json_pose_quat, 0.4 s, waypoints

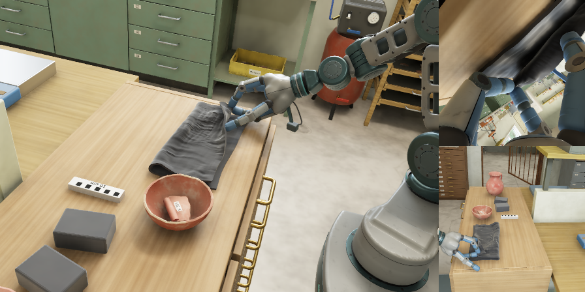R 445 -319 41, 84 7 -53, 53 4 85, 0, tips 0 -9 155, 97 0 156, 0 9 156, -97 0 156. Camera 312 588 578, 14 -79 -59, -96 -25 11
{"arm": {"position": [0.445, -0.319, 0.041], "rotation": [0.328, 0.594, 0.643, 0.355], "gripper": 0.000, "thumb": [0.000, -0.009, 0.155], "index": [0.097, 0.000, 0.156], "middle": [0.000, 0.009, 0.156], "ring": [-0.097, 0.000, 0.156]}}

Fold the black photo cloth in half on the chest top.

{"arm": {"position": [0.445, -0.318, 0.041], "gripper": 0.013, "thumb": [0.000, -0.020, 0.157], "index": [0.120, 0.000, 0.142], "middle": [0.000, 0.021, 0.157], "ring": [-0.120, 0.000, 0.142]}}
